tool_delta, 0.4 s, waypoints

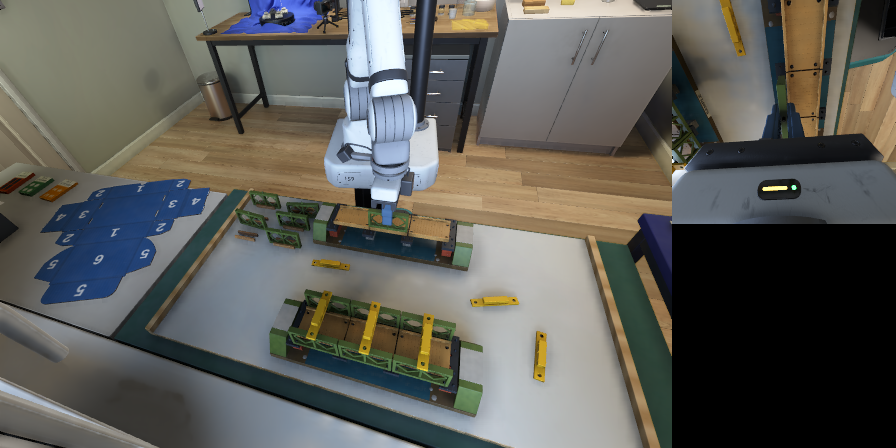R 65 477 475, 0 100 0, 30 -1 95, 9. Camera 599, -7 72 70, 100 10 0

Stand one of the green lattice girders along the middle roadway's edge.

R500498517500500499492
